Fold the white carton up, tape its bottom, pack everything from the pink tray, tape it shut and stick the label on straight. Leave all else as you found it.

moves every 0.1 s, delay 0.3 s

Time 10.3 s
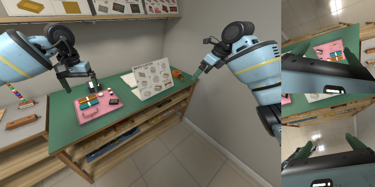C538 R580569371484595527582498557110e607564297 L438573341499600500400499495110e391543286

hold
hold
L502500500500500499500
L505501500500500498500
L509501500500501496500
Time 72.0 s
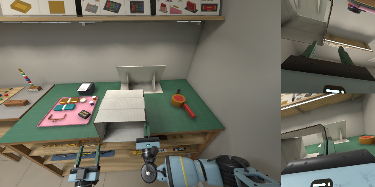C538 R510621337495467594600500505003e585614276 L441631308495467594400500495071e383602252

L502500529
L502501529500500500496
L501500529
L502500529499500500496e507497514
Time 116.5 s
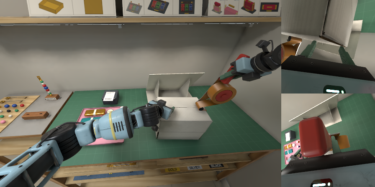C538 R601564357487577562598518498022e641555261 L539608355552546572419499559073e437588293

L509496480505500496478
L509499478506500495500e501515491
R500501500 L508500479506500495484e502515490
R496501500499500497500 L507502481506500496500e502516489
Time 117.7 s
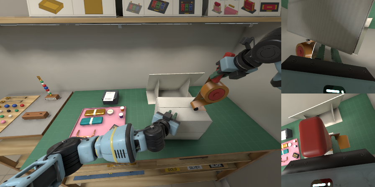C538 R587563357497579562600505499022e636555271 L545608340557528578419500559021e439600286

R459502503500500491500 L499509501
R460503503500500491500
R461504502499500492500e469488525
R461504502499500493500e471480521
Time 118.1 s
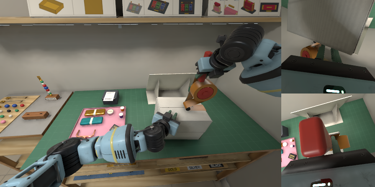C538 R570562357509578562600491498022e625554285 L545608340557527578419500559021e439601286

R461505502499500493500e471476518
R462506502499499493500e469475516
R462506502499499493500e467474514
R462507502499500493500e463475513
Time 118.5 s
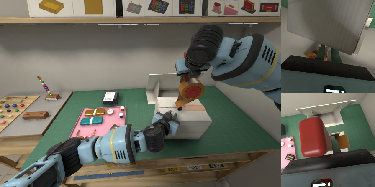C538 R553562358519576562597477498022e611548296 L545608340557527578419500559021e439601286

R462507502499500494500e461474510
R462507503499500494500e459474507
R462508503499500494500e456475505
R462508502499500494500e454477502
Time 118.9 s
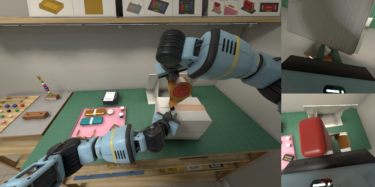C538 R536562358530573561593464498022e595536303 L545608340557527578419500559021e439601286

R463509502499500494500e454483500
R467508503500499494500e458491499
R470508503499499494500e461498499
R471508502499500495500e461497496
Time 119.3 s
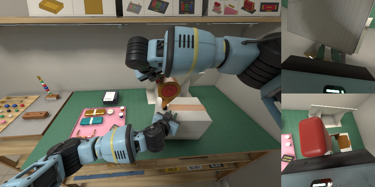C538 R522564358539569561588453498022e575524305 L545608340557527578419500559021e439601286

R473509502500500494500e459497494
R474513502500499492500
R480513502500500488500
R488512501500500488500
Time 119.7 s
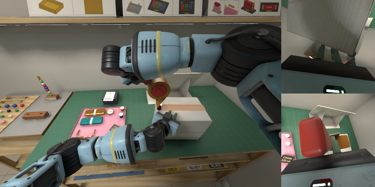C538 R506567358548564561581441498022e555521304 L545608340557527578419500559021e439601286

R497509500500500492500
R502507500500500495500
R504505501499500495500
hold
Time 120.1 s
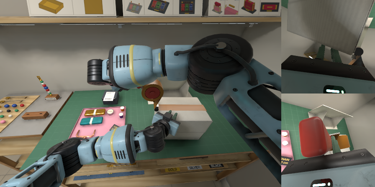C538 R499572359556556561572430498022e540525301 L546608340557527578419500559020e439601285

hold
R505500501
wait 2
R504502501500501495500
R503505501500501494500
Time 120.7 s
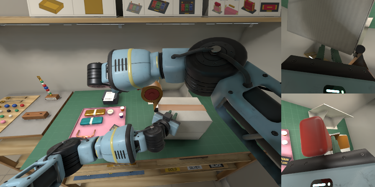C538 R498575359556556561571430499022e539527302 L546608340557527578419500559021e439601286

R502510501500500492500
R501515501500500492500
R502518501500501492500
R502519501
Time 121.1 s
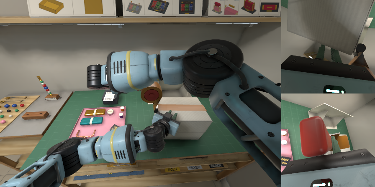C538 R498576359557555561570428499022e538528302 L546608340557527578419500559020e439601286

R503518501500500494500
R504516501
R504512501
R505507501500501495500
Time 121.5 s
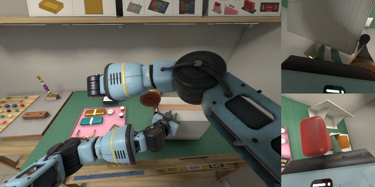C538 R497584359559552561567426499022e535533302 L546608340557527578419500559020e439601286

R506502501500501497500
R509497501500501499500
R513492501500500503500
R517489501500501506500e523484505
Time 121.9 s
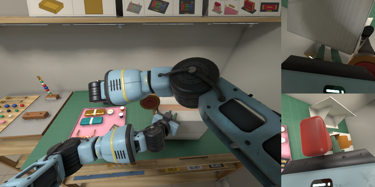C538 R496589358560552561567425499022e533537302 L546608340557527578419500559020e439601285

R518489501500501507500e525484504
R517489500500500507500
R514492500499501505500
R510495501499501502500
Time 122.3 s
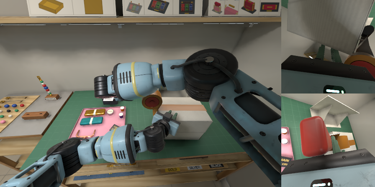C538 R500587358554558561573432499022e541533304 L545608340557527578419500559021e439601285

R504497501
R498497501
R491496501
R485494501
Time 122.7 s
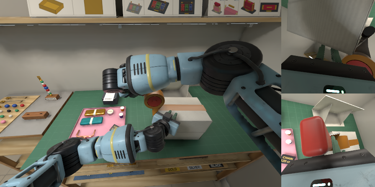C538 R504583359546564561582442499022e551529305 L545608340557527578419500559021e439601286

R484487500501500500500
R488477500501500501500
R496465501500500503500
R504457501500500505500
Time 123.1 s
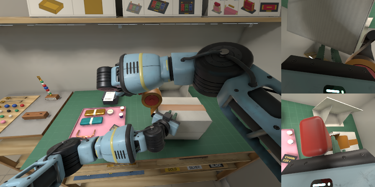C538 R499582359548564560580440499022e546529304 L545608340557527578419500559021e439601286

R507455501500500505500e516475494
R506459500500500504500e512477493
R504469500500500503500e509485495
R503481501e506491496
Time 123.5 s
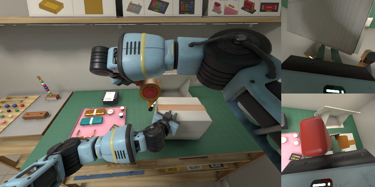C538 R498566359544566561584446498022e547523303 L545608340557527578419500559021e439601286

R502491501501500500500e502495498
R501497501e501498499
Re499500500
hold
